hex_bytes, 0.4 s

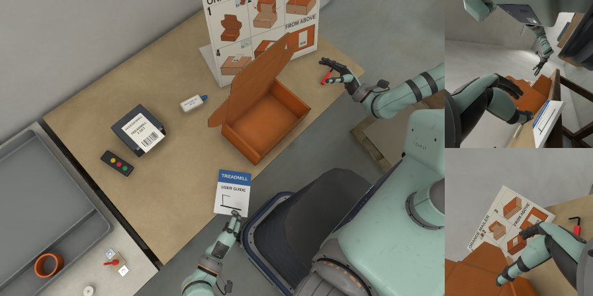R 363 708 522, -98 -13 12, 8 28 96, 81, tips 13 -10 103, 18 89 104, 3 90 105. L 65 785 68, 22 62 76, -40 76 -51, 36, tips 13 -14 105, 17 -63 105, 4 -63 105. Base. Camera 858, 5 94 34, 100 -5 0

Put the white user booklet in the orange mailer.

7FD8047FE80080080000080080080080080080080080080089DA0087A9166C650D8D8800800800800800800800800800800800800
